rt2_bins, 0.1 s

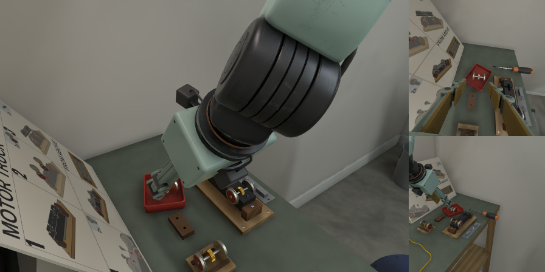R 781 -435 110, 0 -60 -80, -100 0 0, 69. Camera 976 -64 477, -48 -69 -54, -82 57 0

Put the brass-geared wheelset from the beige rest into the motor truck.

0 129 139 128 129 128 128 153
